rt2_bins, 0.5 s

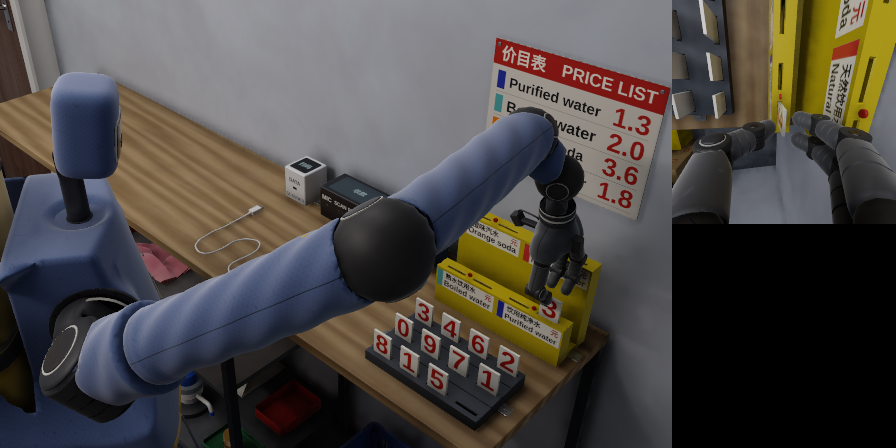R 876 -148 1013, 17 11 -98, 81 55 20, 20, tips 0 -22 176, 15 20 177, -15 21 178. Base. Camera 289 -1149 1884, 15 82 -55, 98 -18 -1

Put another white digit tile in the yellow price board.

0 63 87 128 124 133 130 219 128 128 128 128 129 129 128 128 128 128 128 128
